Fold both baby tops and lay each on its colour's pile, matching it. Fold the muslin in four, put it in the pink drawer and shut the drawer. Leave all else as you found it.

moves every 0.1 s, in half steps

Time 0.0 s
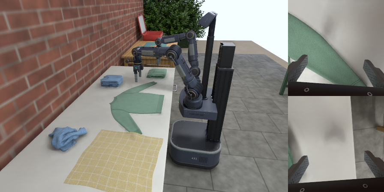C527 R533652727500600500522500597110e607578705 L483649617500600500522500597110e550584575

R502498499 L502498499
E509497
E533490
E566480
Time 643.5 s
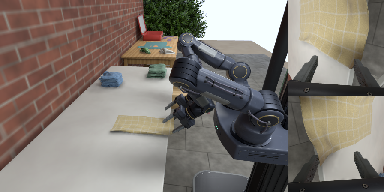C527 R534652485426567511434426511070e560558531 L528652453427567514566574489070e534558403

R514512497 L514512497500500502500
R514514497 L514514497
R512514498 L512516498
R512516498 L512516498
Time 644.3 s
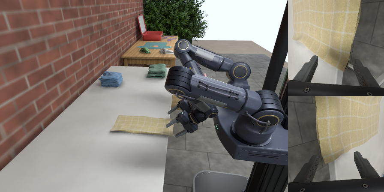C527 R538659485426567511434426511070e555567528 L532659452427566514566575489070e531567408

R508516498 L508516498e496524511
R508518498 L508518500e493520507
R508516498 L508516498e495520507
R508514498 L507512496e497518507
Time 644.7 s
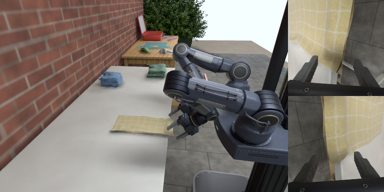C527 R540663484426567511434426511070e553571527 L534663452427566514566575489070e530571410

R506508499 L506508499
R504506499 L504506499
L504504499
hold
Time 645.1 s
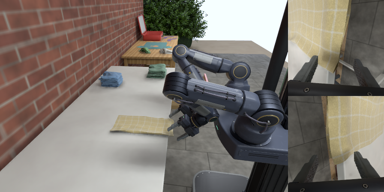C527 R540664484426567511434426511070e552573527 L534664452427566514566575489070e529573411

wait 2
R500500500500500500520 L500500500500500500520
R498504500 L496502503
R496506501 L495502503
R494508501500498500500 L495502503
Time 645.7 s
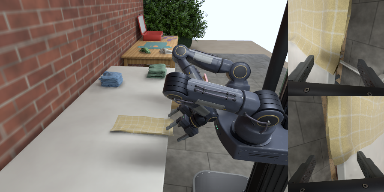C527 R540665484426567511434426511088e552574527 L533665452427567514566575489090e529573411

R494508501 L494502501500498498500
R494508501 L494504501
R494508501 L494504501
R494508499 L494504501
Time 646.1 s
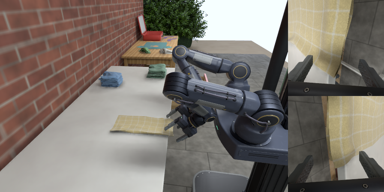C527 R538667485426567510434426511090e552575528 L532666453427567513566574490090e529573410

R494506499 L494504501
R494506501 L494504501
R494508501 L494506501
R494508501 L492506502
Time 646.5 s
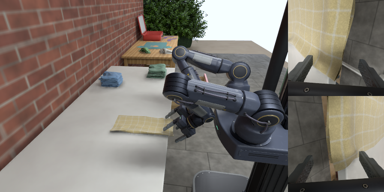C527 R536669485426567510434426511090e552576528 L530667453427567513566574489090e529574410

R492506502 L492504502
R492504502 L492502502
R492502502 L492500500
R490500502 L492500500
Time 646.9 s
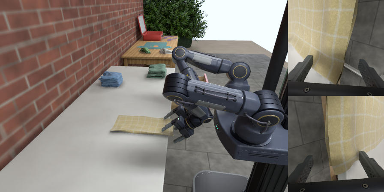C527 R534670485426567510434426511090e552576528 L528668453427567513566574490090e529574409

R490500502 L492500502
R490500502 L490500502
R490500502 L490498502
R490498502 L492498502
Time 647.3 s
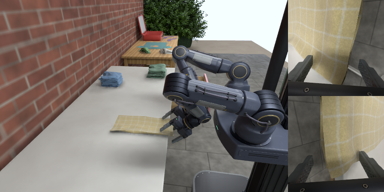C527 R532671486426567510434426511090e553575529 L526668454427567513566574490090e529573408

R490498500 L492498502
R490498500 L492496502
R490498502 L494496501
R492496502 L496494501
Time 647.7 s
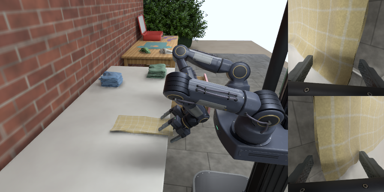C527 R529671486426567510434426511090e553574529 L524668454427567513566574490090e529572407

R494492501 L496490501
R496488499 L498488500
R496488501 L500488500
R500488500e506494509 L500488500
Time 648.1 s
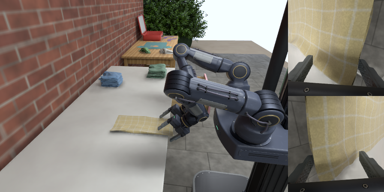C527 R528669486426567510434426511090e554572530 L523666454427567513566574490090e530570406

R502488500 L500488500
R504488499 L502488500
R506488499 L502488500
R508488498 L502490500
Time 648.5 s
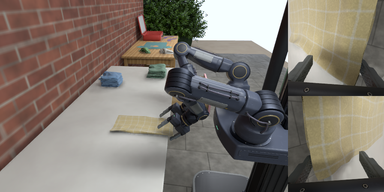C527 R528666486426567510434426511090e555570531 L523663454427567513566574489090e531567406

R508490498 L502492500
R508490498 L502492500
R508490498 L502490500
R508488498 L504490499
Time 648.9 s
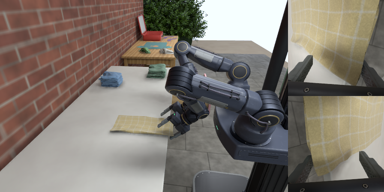C527 R530664486426567510434426511090e555569531 L523662454427567513566574490090e531566405

R508488498 L504492499
R508488498 L504492499
R506488499 L504490499
R504488499 L506490499
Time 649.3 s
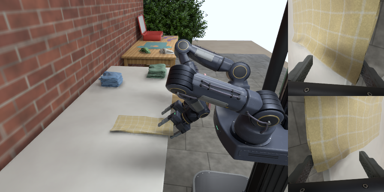C527 R531662486426567510434426511090e556567531 L524660454427567513566574490090e532564405

R504488499 L506490499
R504488499 L504490499
R502488500 L502490500
R502488498 L502490500
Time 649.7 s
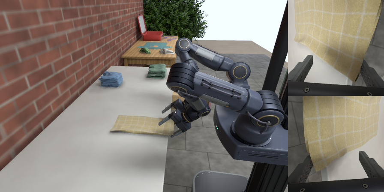C527 R531660486426567510434426511090e557564531 L524658454427567513566574490090e532563405

R500486498 L502490500
R500486500 L502490500
R500488500 L502490500
R500488500 L500490500
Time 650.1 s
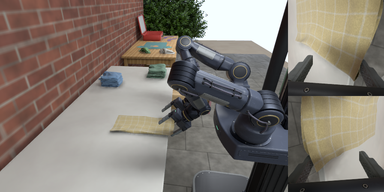C527 R531658486426567510434426511090e558562531 L524657454427567513566574490090e533561404

R498488500 L500490500
R496488501 L498490498
R496490501 L498490498
R498490500 L500492500
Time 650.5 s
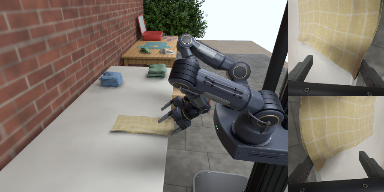C527 R530655486426567510434426511090e560559532 L523654454427567513566574490090e534559403

R498494500 L500496500
hold
hold
L502498500
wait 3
R502498498500500500494 L502498500498502502494
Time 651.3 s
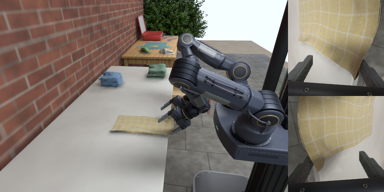C527 R529655486426567510434426511090e560558532 L523654454427567513566574490090e534558403

R504500497
R506502499 L506502499
R508506498 L508506498500500500494
R510510498500500500494 L512510498
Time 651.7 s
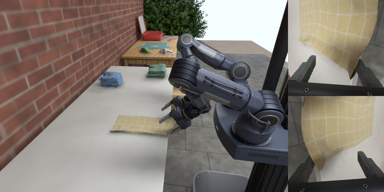C527 R530655486426567510434426511084e559559531 L524654454427567514566575488078e534559404

R512512498 L514512497500500500494
R512510498500500500494 L512510498
R510508498 L508506498500500500494
R506502499500500500494
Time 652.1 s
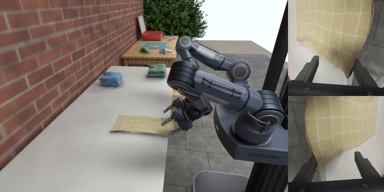C527 R532658485427567510434426511072e558562531 L526657454427567513566574488066e533561405

R502500500 L502500500500500500494
R502498500500500500494
L502500500500500500495
R502498500500500500494
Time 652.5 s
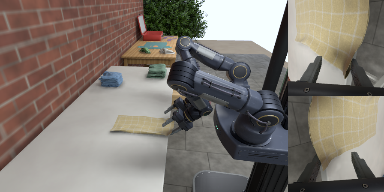C527 R532658485427567510434426511060e558562531 L526657454427567513566574488055e533562405

L502498500502500500494
R502500500500500502494
R504502499 L504502499502500500494
R506506499500500500494 L508506500
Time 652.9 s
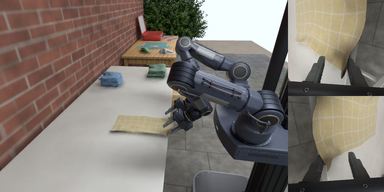C527 R532658485426567510434425511048e557563530 L526657454427567514566574489043e533562405

R510508498 L510510498500498500494
R512510500500500500494 L512510498
R510510500 L510510498500500502494
R508508498500500500494 L508506500
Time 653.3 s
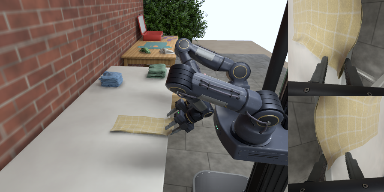C527 R534660485426567510434426511036e556565530 L528659453427567514566574490031e532565407

L506502499500500500494
R502500500502500500494 L504500499
L502500500500500500497
R502498500
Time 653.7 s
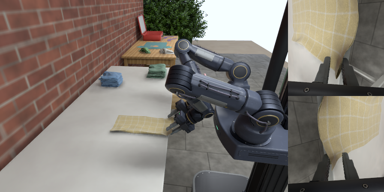C527 R535661485427567511434426510024e555566529 L529660453427567514566574490022e531566408

hold
R502498500498500500492 L502498500500500500492
hold
R502498500500500502493 L502498500500500500494
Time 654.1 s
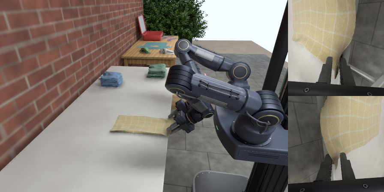C527 R535661485427567510434426511016e556566530 L529660454427567514566574490014e531566408

hold
R502500500500500500497 L502500498500500500497
hold
R500498500500500500497
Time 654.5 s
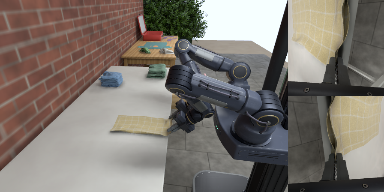C527 R535661485426567510434426511002e556566529 L529660453427567514566574490002e531566408

hold
L502498500500500500497
hold
R502500500
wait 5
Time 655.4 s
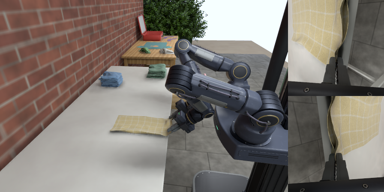C527 R535661485426567510434426511002e556566529 L529660453427567514566574490002e531566407

R500498500501500494500
R500496500499500486500
R498494498498502480500
R498492500495502476500
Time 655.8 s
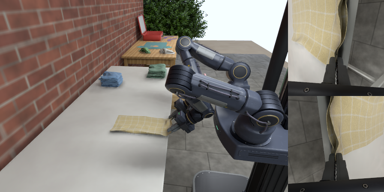C527 R534660485433573511428432511002e558561531 L529660453427567514566574490002e531566407

R498492498495500475500
R498494500496500472500
R498494500496502472500
R498494498496502472500
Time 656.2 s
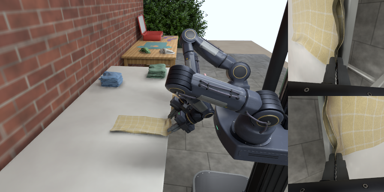C527 R533659486448585509416447514002e565552533 L529660453427567514566574490002e531566407

R498494498495500475500
R498494498495500475500
R498494500495500473500
R498496498495500473500
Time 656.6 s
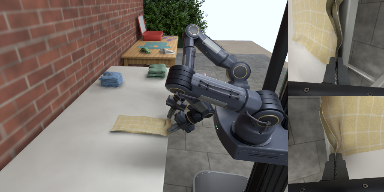C527 R532658485466594506407465515002e568546533 L529660453427567514566574490002e531566407

R496496501495500473500
R498496500497500474500
R500496500495500476500
R500496498496500478500
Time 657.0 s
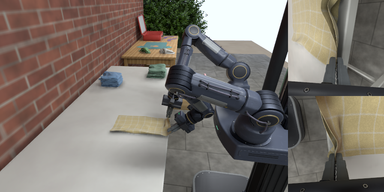C527 R531657485484599503403484516002e569548536 L529660453427567514566574490002e531566407

R500496500497500484500
R500498500500500488500
hold
R502498500500500498500
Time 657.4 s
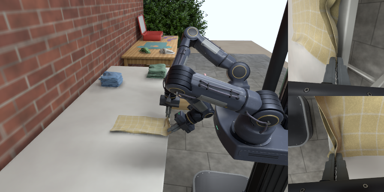C527 R531657485493600502402493516002e568551537 L529660453427567514566574490002e531566407

hold
hold
R500496500500500502500 L500496500500500498500
R498494500501500504500 L498492500499500494500e502486479
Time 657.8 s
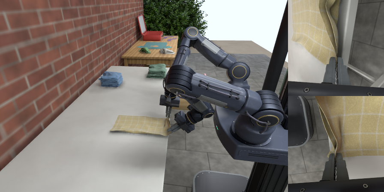C527 R531657485493600501402493517002e568550538 L529660453427567514566574490002e532565407

R498490500501500506500 L496488501498500488500
R498488498502500508500 L494484501497500486500
R498486500502500510500 L494484501497500486500
R498486500500500508500 L496484501497500484500
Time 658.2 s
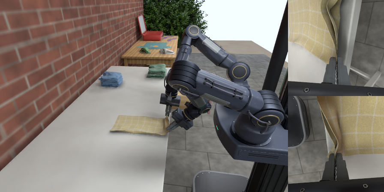C527 R530655485487599502402487516002e569548537 L527657454434574513573568488002e534559401

R498484500500498508500 L496484501497500484500
R498484500502498508500 L494482501497502484500
R500486500502500508500e507492503 L494484499497500486500
R498486500500500508500 L496482501497500486500
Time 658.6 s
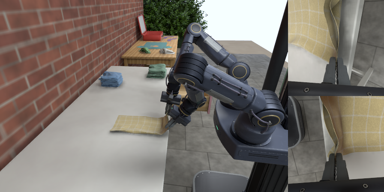C527 R530652486482598502403481516002e572545537 L526654454442581511580559487002e538551396

R498488500500500508500 L496484501497500486500
R498490500502500508500 L496486501498500488500
R500492500501500506500 L498490500500500492500
R500492500 L500492500501500494500
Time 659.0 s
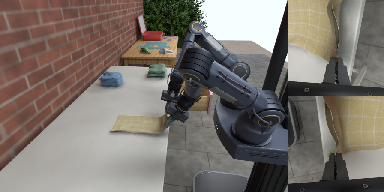C527 R529650486476597502404476516002e573543537 L525651454449586510585552486002e541547393

R502496500500500502500
R502498500 L500498500
hold
hold
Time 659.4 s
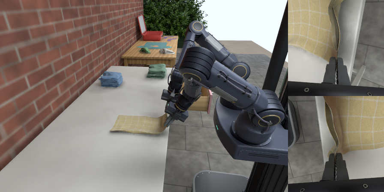C527 R529649486476597502404476515002e573543537 L525651454451586510585550486002e541547392

R500494500 L500494500497500496500
R498490500500500498500 L496490501496500491500
R496486501 L492484502497500484500
R492482502500500498500 L490482500496500480500
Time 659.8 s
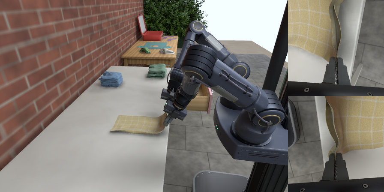C527 R528648486477597502404476516002e574542537 L523649454456590508588544485002e543545391

R490482502500500498500 L490480500496500480500
R490482502500500498500 L488480502498500480500
R488480502500500498500 L486482503498500480500
R488480500500500498500 L486482503496500480500
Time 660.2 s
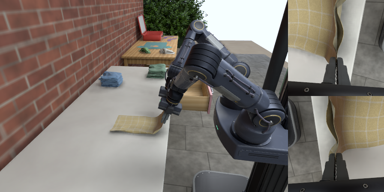C527 R526644486478598502404478516002e575542538 L520645455470595506594530484002e544544388

R486482503499500496500 L486482503496500480500
R484482503498500492500 L484480503496500480500
R482482502498500488500 L482480504496500482500
R482482502498500488500 L482482504497500486500
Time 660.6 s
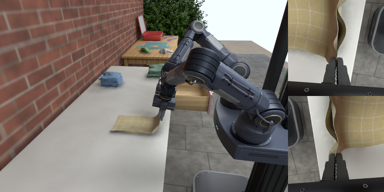C527 R522640487484599501403484516002e575543539 L517641456484599504597516484002e542546386

R482484504498500488500 L480484502498500488500
R480484504498500488500 L480484502498500488500
R480486504498500488500 L482486504498500488500
R484488503498500490500 L486488503498500490500
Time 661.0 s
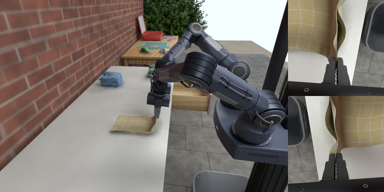C527 R517637488493600499402493516002e572546539 L512638456493600502598507484002e540549387

R488490502499500494500 L488490502499500494500
R492492500499500496500 L492494502499500496500
hold
hold
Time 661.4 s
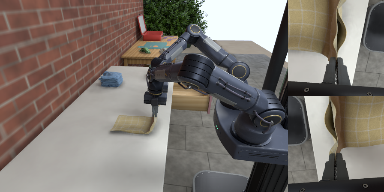C527 R515636488496600498401497516002e571547538 L510637457497600502599503484002e539550387

hold
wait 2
B501500500
B502500500
B504500500
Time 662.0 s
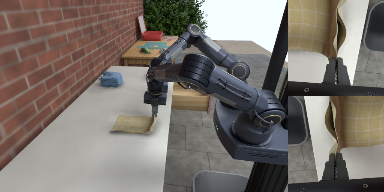C527 R515636488496600499401497516002e570547539 L510637457497600502599504484002e539550388

B506500500
B508500500
B509500500
B510500500
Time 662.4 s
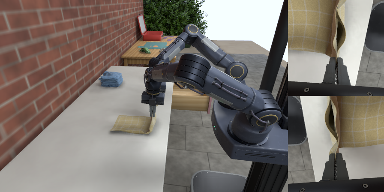C527 R512636489496600499401497516002e567547539 L507637457497600502599503484002e536550388

B511500500
B512500500
B513500500
B515500500
